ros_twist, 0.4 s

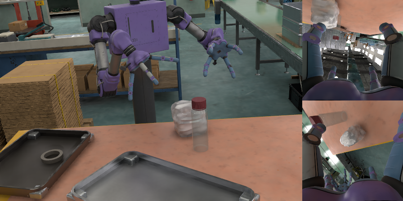R 590 -174 1095, 48 40 -78, -86 41 -32, 195, tips 0 -110 179, 146 0 157, 0 110 179, -146 0 158. L 584 228 1107, 82 -43 -38, 0 66 -75, 195, tips 0 110 179, 110 0 179, 0 -110 179, -110 0 179. Camera 2055 -863 1626, -85 38 -36, 44 90 -9

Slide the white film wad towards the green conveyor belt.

right_twist: {linear: {x: -0.008, y: -0.004, z: 0.005}, angular: {x: -0.01, y: -0.01, z: 0.01}}
right_gripper: {position: 0.195}
right_thumb: {thumb_x: 0.000, thumb_y: 0.000, thumb_z: 0.000}
right_index: {index_x: 0.000, index_y: 0.000, index_z: 0.000}
right_middle: {middle_x: 0.000, middle_y: 0.000, middle_z: 0.000}
right_ring: {ring_x: 0.000, ring_y: 0.000, ring_z: 0.000}
left_twist: {linear: {x: 0.056, y: -0.038, z: -0.037}, angular: {x: -0.41, y: 0.59, z: 0.11}}
left_gripper: {position: 0.195}
left_thumb: {thumb_x: 0.000, thumb_y: 0.000, thumb_z: 0.000}
left_index: {index_x: 0.000, index_y: 0.000, index_z: 0.000}
left_middle: {middle_x: 0.000, middle_y: 0.000, middle_z: 0.000}
left_ring: {ring_x: 0.000, ring_y: 0.000, ring_z: 0.000}
